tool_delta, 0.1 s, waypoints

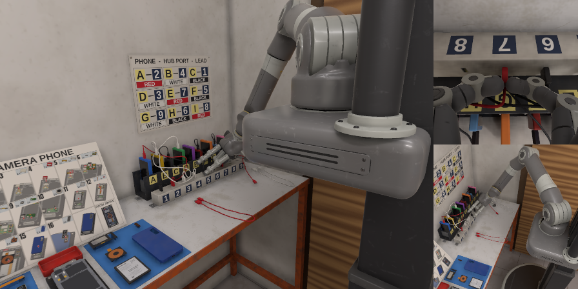R 4 423 1177, -44 80 41, -73 -5 -69, 1, tips 0 -15 157, 30 126 155, 0 10 159, -30 126 156. Base. Camera 1267, -1 27 96, 100 4 0

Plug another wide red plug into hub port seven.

R502500502500500501511t500492501i500500501m500511501r500499500 B500500500
